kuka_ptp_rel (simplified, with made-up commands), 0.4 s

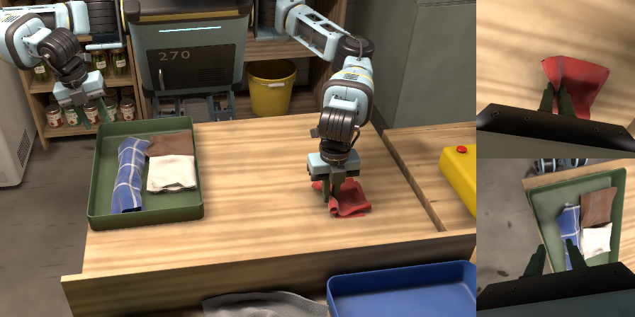R joints 143 66 -103 124 109 -81 56, 415 -256 132, 1 23 -97, 0 97 23, 40. L joints 112 33 -83 62 82 -91 29, 647 288 15, 0 3 -100, 0 100 3, 10. Torso joints 370. Base. Camera 1494 -39 832, -78 10 -62, 14 99 -1

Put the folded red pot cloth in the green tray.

R: PTP_REL {A1 0.03, A2 0.10, A3 0.01, A4 0.10, A5 0.00, A6 -0.01, A7 0.01}
L: PTP_REL {A1 0.82, A2 -0.07, A3 0.41, A4 0.01, A5 0.26, A6 -1.17, A7 0.00}
L: GRIP(4.8)
